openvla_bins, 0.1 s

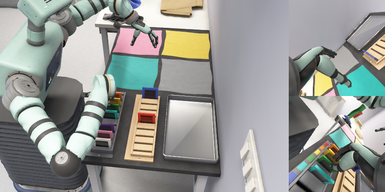R -143 20 1241, 1 71 70, 9 -70 71, 15, tips 13 25 105, 18 53 105, 3 53 106. L -3 -220 1290, 0 72 70, -99 -8 8, 81, tips 13 10 103, 18 -89 104, 3 -90 105. Base. Camera 973, 0 -72 -70

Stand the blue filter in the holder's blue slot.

134 121 126 126 129 129 50 128 128 128 128 128 128 128 128 128 128 128 128 128 128 128 255 128 128 128 128 128 128 128 128 128 128 128 128
